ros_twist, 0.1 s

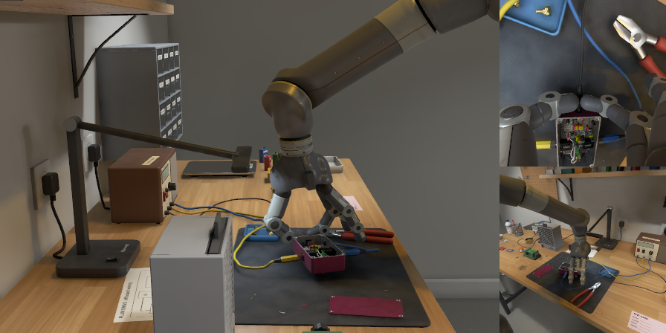R 419 465 896, -2 -15 -99, -49 -86 14, 1, tips 0 -17 159, 30 94 176, 0 7 161, -30 95 176. Camera -304 1285 1289, 71 -66 -22, -68 -73 -2

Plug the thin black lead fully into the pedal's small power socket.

twist: {linear: {x: -0.001, y: 0.000, z: 0.000}, angular: {x: 0.00, y: 0.00, z: 0.00}}
gripper: {position: 0.009}
thumb: {thumb_x: 0.000, thumb_y: -0.017, thumb_z: -0.001}
index: {index_x: 0.000, index_y: 0.000, index_z: 0.000}
middle: {middle_x: 0.000, middle_y: 0.017, middle_z: -0.001}
ring: {ring_x: 0.000, ring_y: 0.000, ring_z: 0.000}
